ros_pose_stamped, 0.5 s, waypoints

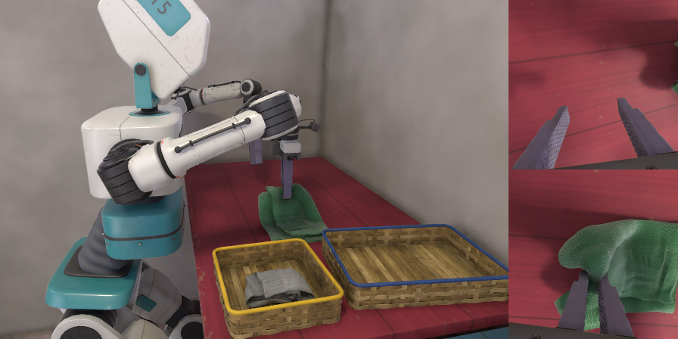R 437 45 80, 0 -1 -100, 0 -100 1, 14. L 384 292 112, 2 -31 -95, 8 -95 31, 70. Base. Camera 196 -957 474, 14 94 -30, 99 -14 0
right_pose: {position: {x: 0.4372, y: 0.0445, z: 0.0799}, orientation: {x: 1.000, y: 0.000, z: 0.001, w: 0.005}}
right_gripper: {position: 0.0143}
left_pose: {position: {x: 0.3843, y: 0.2924, z: 0.1119}, orientation: {x: 0.987, y: 0.042, z: 0.005, w: 0.156}}
left_gripper: {position: 0.0698}
base: {forward: 0.0000, left: 0.0000, turn_left: 0.000}

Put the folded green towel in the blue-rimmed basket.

right_pose: {position: {x: 0.4598, y: -0.0495, z: 0.2529}, orientation: {x: 0.962, y: -0.273, z: 0.001, w: 0.002}}
right_gripper: {position: 0.0072}
left_pose: {position: {x: 0.3843, y: 0.2924, z: 0.1115}, orientation: {x: 0.987, y: 0.042, z: 0.005, w: 0.156}}
